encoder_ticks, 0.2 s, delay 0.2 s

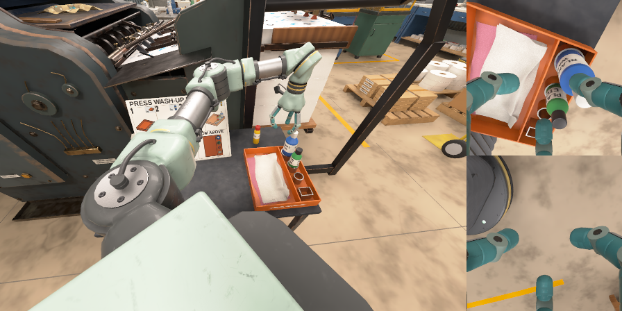R joints 122 80 -114 139 -117 112 -73, 302 -354 201, 0 -1 -100, 8 -100 1, 55, tips 0 -35 146, 31 18 146, -31 18 146. L joints 91 43 -83 78 -132 121 8, 574 312 199, 0 0 -100, 97 26 0, 54, tips 0 35 146, 30 -17 147, -30 -18 147. Torso joints 264. Base. Head 49 48. Camera 76 59 598, 44 50 -75, 75 -66 0
3439,2953,754,3629,713,3318,1219,55,0,-35,146,31,18,146,-31,18,146,3087,2536,1103,2930,542,3427,2138,54,0,35,146,30,-17,147,-30,-18,147,264,0,0,2048,2604,2595

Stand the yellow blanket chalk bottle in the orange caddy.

3441,2952,756,3628,714,3321,1218,55,0,-36,146,32,18,146,-31,18,146,3045,2607,1084,2783,565,3336,1969,54,0,35,146,31,-17,146,-30,-18,147,263,0,0,2048,2604,2595
